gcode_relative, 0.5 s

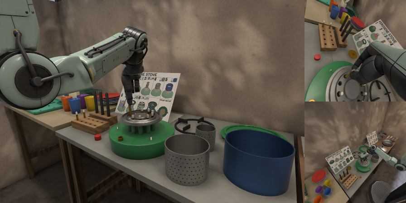R 467 192 185, 0 0 -100, 53 85 0, 0, tips 20 44 148, 22 68 150, 8 54 76, -13 51 67. Base. Camera 51 -386 357, 67 70 -25, 72 -69 -3

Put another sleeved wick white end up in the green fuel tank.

G91 G1 X-1.2 Y-2.4 Z-40.2
